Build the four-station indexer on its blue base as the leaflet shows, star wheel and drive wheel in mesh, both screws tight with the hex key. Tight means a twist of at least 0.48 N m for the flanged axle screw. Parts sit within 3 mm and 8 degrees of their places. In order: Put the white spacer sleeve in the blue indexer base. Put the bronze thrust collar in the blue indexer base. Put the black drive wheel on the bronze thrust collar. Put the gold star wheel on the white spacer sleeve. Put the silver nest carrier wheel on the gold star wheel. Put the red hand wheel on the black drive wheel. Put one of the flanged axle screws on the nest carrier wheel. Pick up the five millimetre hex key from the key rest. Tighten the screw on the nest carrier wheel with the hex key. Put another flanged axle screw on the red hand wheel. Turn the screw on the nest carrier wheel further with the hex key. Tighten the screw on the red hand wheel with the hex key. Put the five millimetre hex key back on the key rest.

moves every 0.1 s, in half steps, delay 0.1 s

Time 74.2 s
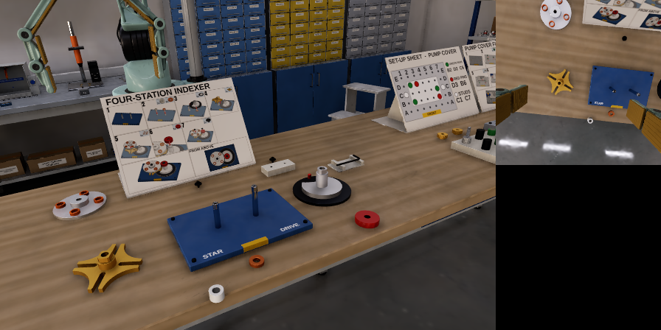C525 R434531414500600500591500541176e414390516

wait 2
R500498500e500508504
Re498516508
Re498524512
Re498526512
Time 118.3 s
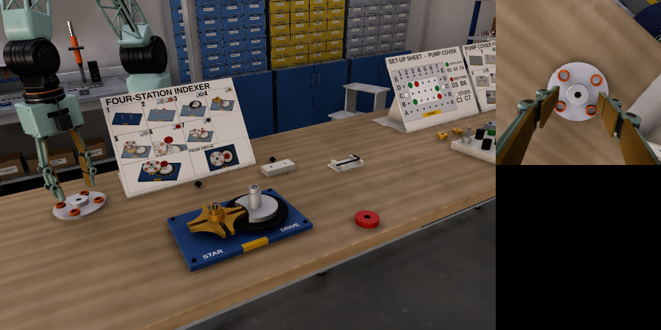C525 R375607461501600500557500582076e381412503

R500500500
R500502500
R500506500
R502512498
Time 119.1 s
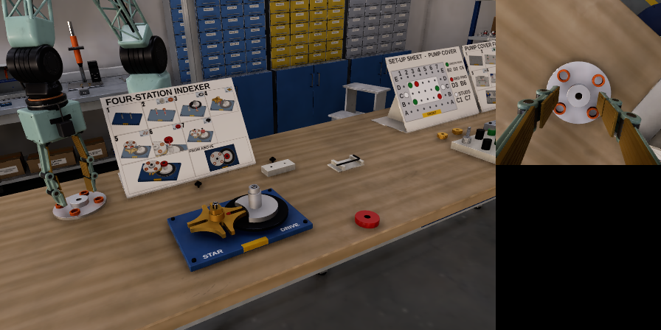C525 R375610460500600500557500582076e381414500

R502520500
R500514500
R500510500
R500506500
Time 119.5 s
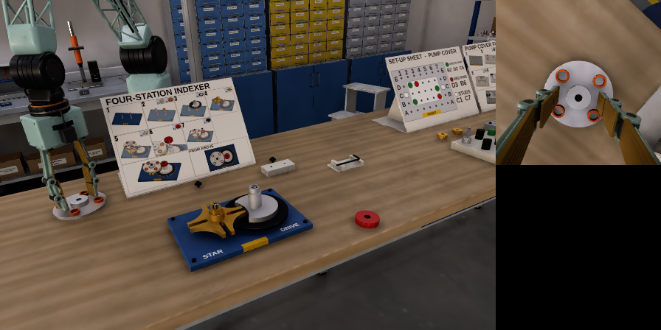C525 R375614460500600500557500582076e381417496

hold
hold
R500500500500500500460
hold
hold
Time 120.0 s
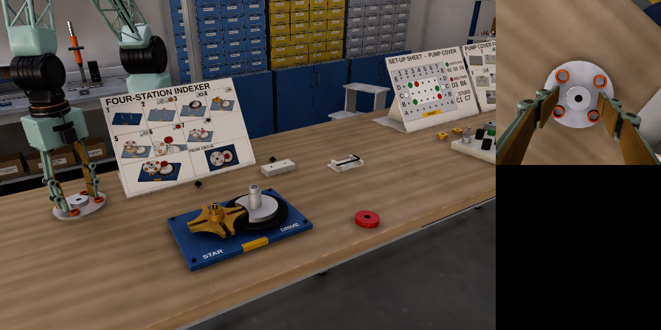C525 R375615460500600500557500582076e381418496

hold
hold
hold
hold
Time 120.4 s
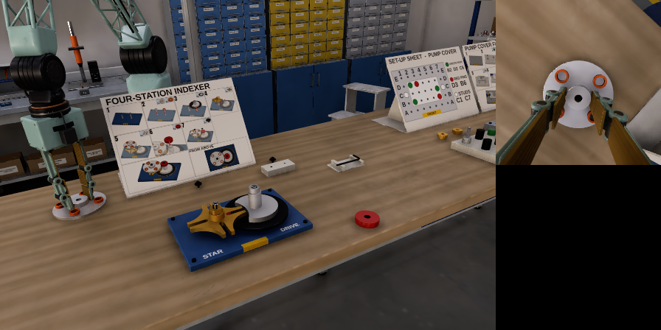C525 R375615460500600500557500582047e381418496

hold
R502490498
R508478494
R522460482
R540450467500502500500
R561444451500504500500
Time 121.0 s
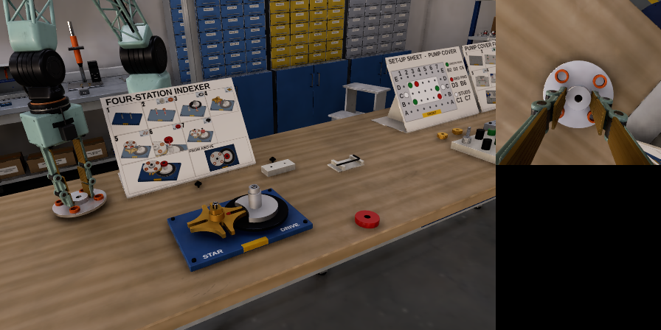C525 R377611459500600500557500582047e383415498

R575446439500506500500
R581448435500506498500
R581452433498506498500
R583454435496506496500
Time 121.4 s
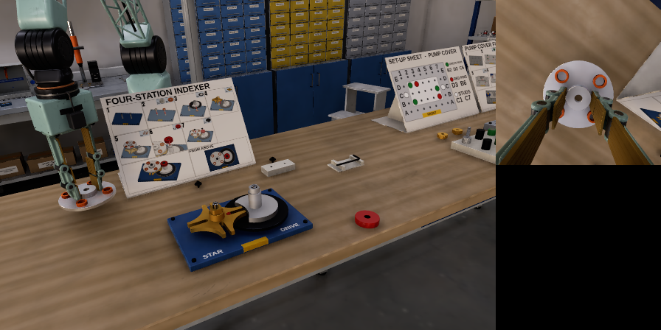C525 R391600447499600501560500580047e394411502

R583452435498506496500
R581452435498506496500
R583454435498506496500
R589464445
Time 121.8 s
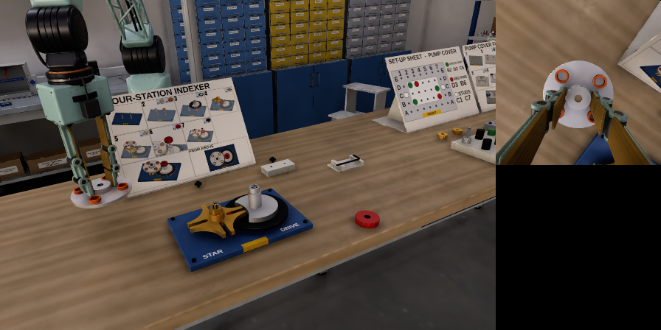C525 R408590434499600501563500577047e404411503

R595474457498504498500
R602490472496506498500
R608502482496506498500
R614510490498506496500
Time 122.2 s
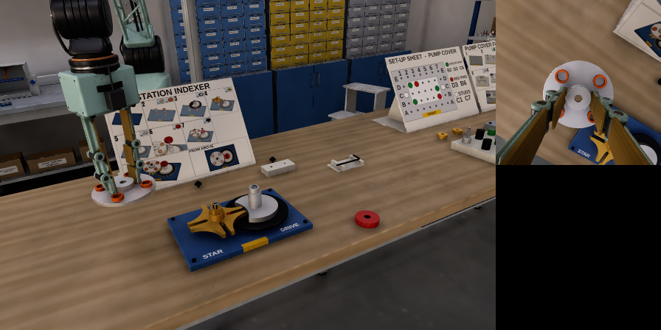C525 R427585425499600501566500575047e415413502

R616510494500506496500
R614512496500506496500
R614510494498504496500
R612512494498504496500
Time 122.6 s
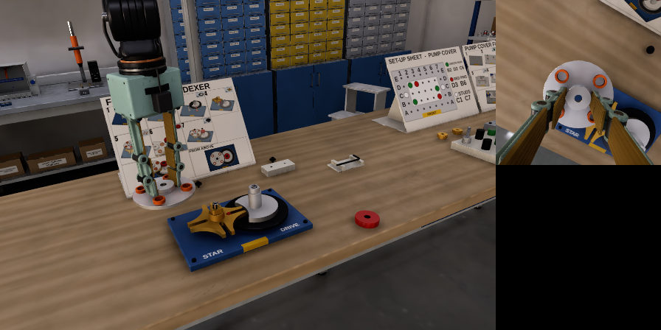C525 R451587423499600501570500572047e428417500

R606512494500506498500
R586514495
R560512497500502496500
R530512498
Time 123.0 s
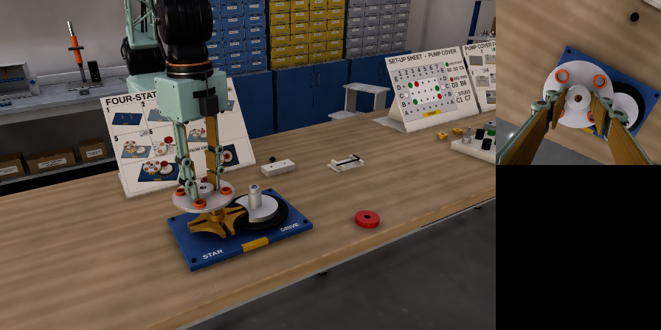C525 R472590422498600501572501569047e441422499

R510508500
hold
hold
hold
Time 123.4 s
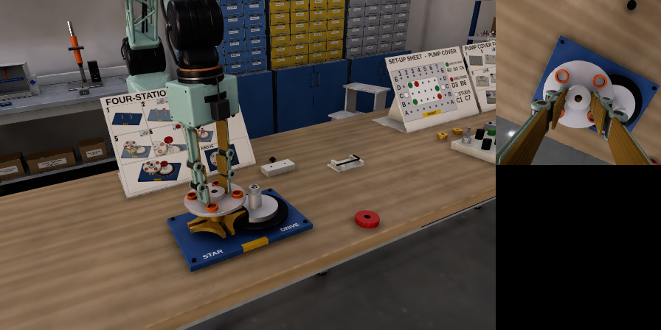C525 R476592422500600500572500569047e443423498

R500498500
hold
R500500500
R500502500
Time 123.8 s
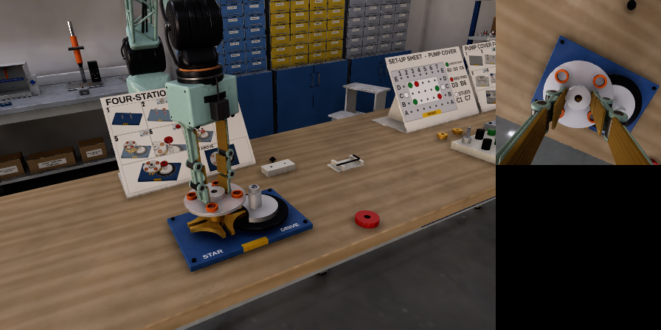C525 R476592422500600500572500569047e443423498

R500506500
R500508502500502500500
R500508502498512500500
R500508500498522500500
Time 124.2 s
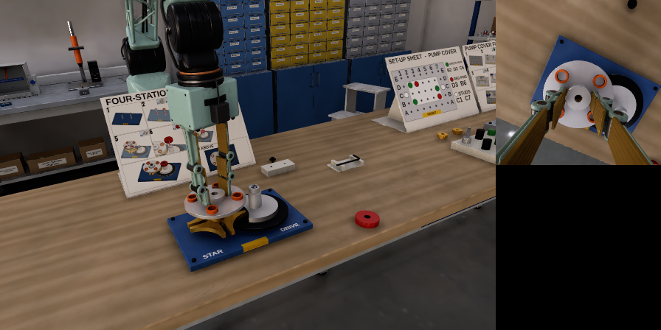C525 R476594422500600500573500568047e443424497

R500506500500530500500
R500506500502530500500
R500502500500524500500
R500500500500516500500
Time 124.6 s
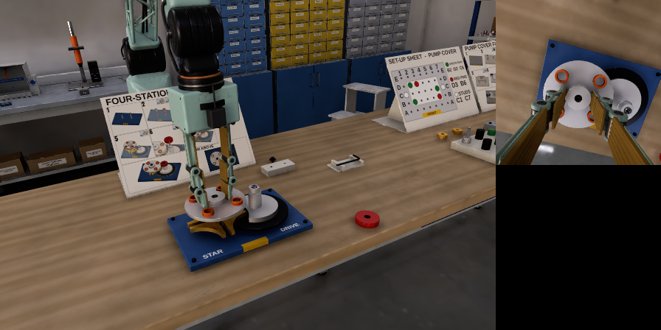C525 R476596422500600500586500552047e443425496

R500498500500508500500
hold
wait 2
R500500500
R500504500500502500500
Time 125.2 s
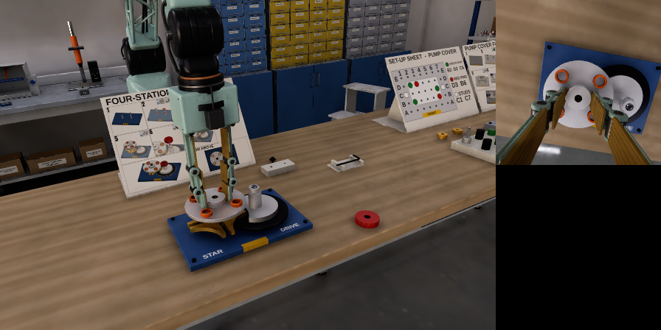C525 R476596422500600500588500547047e443425496

R500506500500504500500
R500508500500508500500
R500506502500508500500
R500506500500508500500
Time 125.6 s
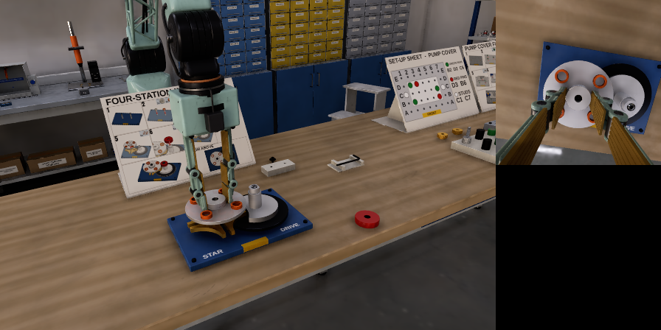C525 R476597422500600500590500544047e444426495

R500506500
R500508500500498500500
R500508500
R500504500498496500500
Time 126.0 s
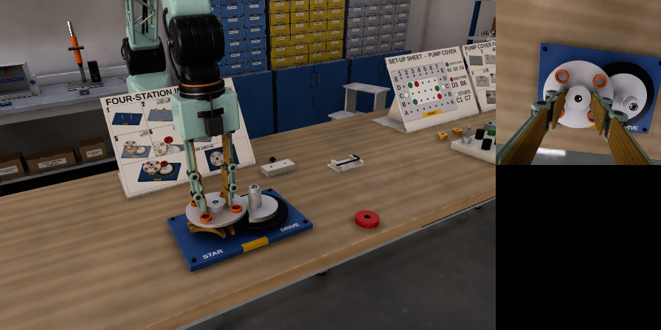C525 R476599422500600500591500542047e444427494

hold
hold
hold
hold
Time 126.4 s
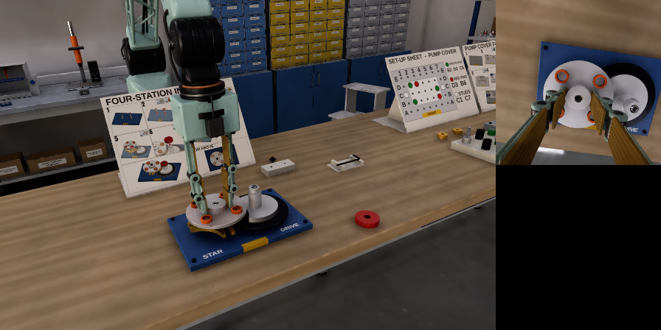C525 R476600422500600499590500544047e444427494

R500502500502500500512
hold
hold
hold
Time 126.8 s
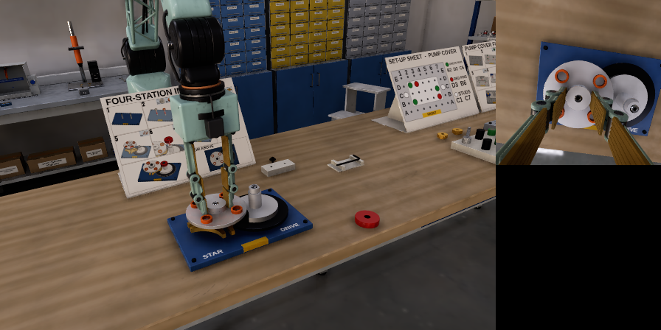C525 R476600422500600500590500544053e444427494

hold
hold
R502496500500502500500
R504486500500506500500
R518470500500516500524
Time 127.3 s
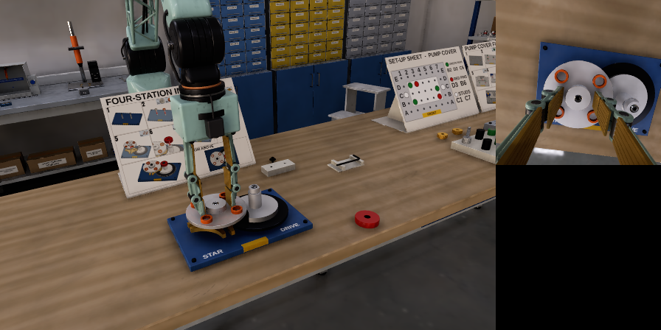C525 R476600422500600500590500543060e444427494

R536452501500530500500
R558440503500548500500
R574434503500562500500
R586442503500570500500
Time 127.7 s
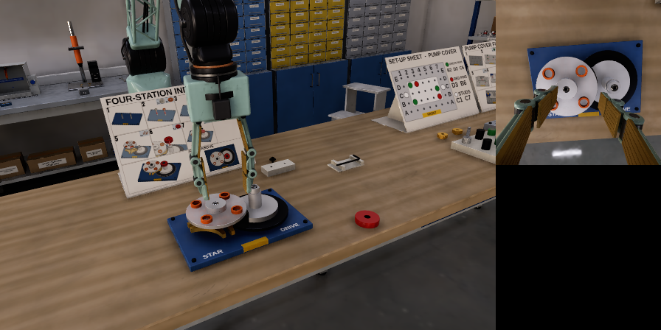C525 R485589422500600500598500518083e446424499

R590458503500572500500
R594482505502572500500
R596510503502572498500
R600532502500574498500
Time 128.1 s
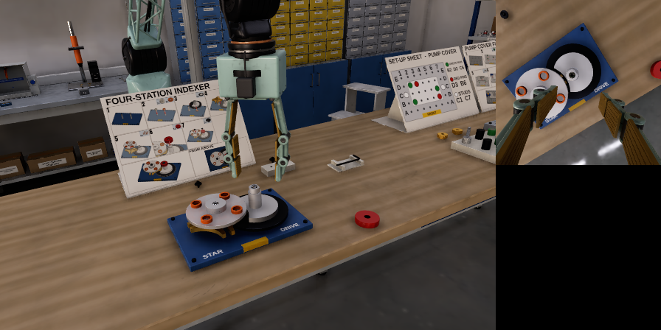C525 R504582423499600500594501467084e455424503

R600542502500574498500
R602546502500572498500
R602546502498572498500
R602546504498572498500
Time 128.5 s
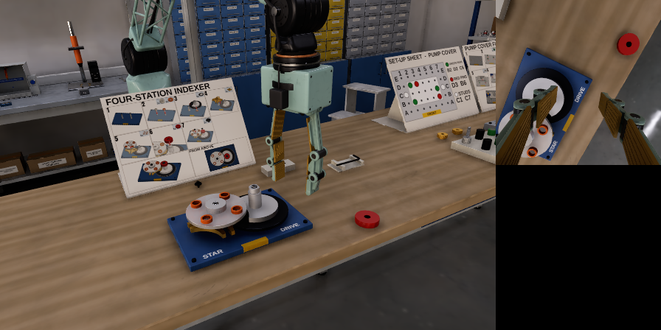C525 R524590424499600501564502423084e468434500

R602546504498572496500
R602548502498572496500
R602548502498572496500
R600546502496570496500
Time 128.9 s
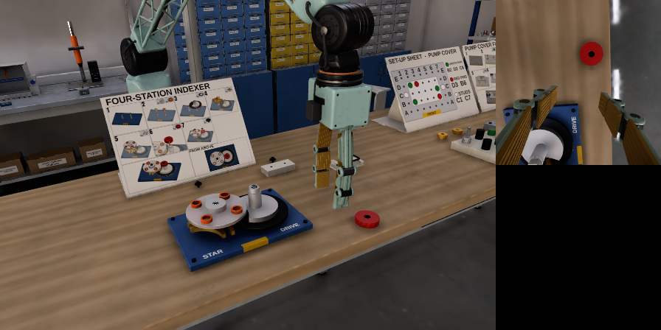C525 R545599425498600501517501401084e482446499

R592544503496566496500
R576536503498556496500
R556526501498540496500
R532516500498522496500
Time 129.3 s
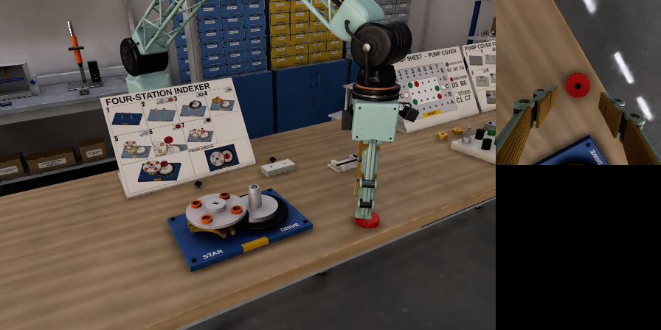C525 R562607425498600501473500404084e494459498

hold
hold
hold
hold
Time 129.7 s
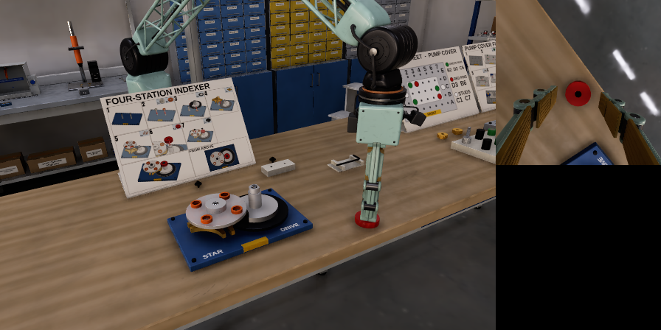C525 R565608425500600500467500406084e496462498

R500506500
R500512502
R498522502
R498528500
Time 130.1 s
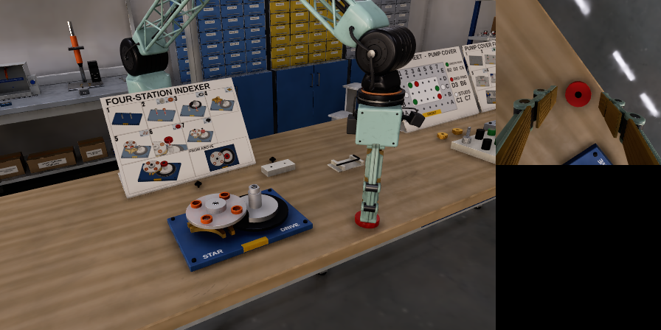C525 R565610425500600500467500405084e496462498

R498528500
R500524500
R500516500
R500512500
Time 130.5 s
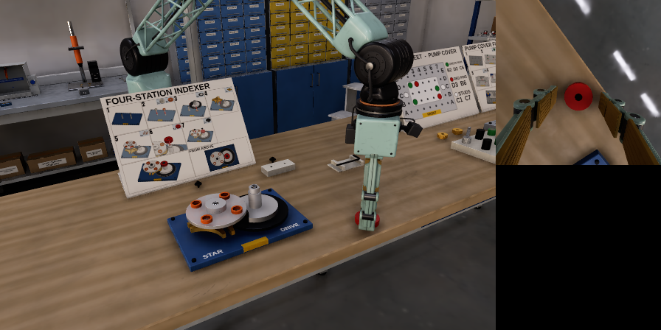C525 R565615425500600500467500405084e497465497

R500506500
hold
hold
R500500500500500500460
hold
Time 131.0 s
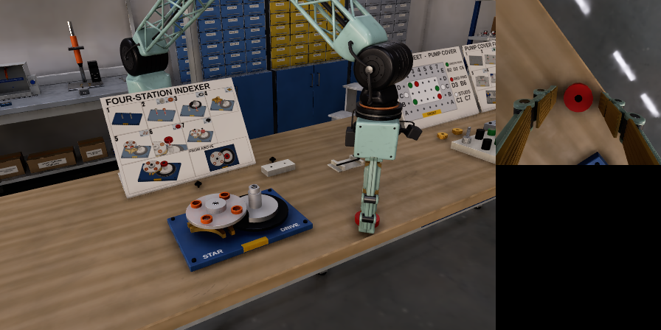C525 R565616425500600500467500405084e497465496

hold
hold
hold
hold
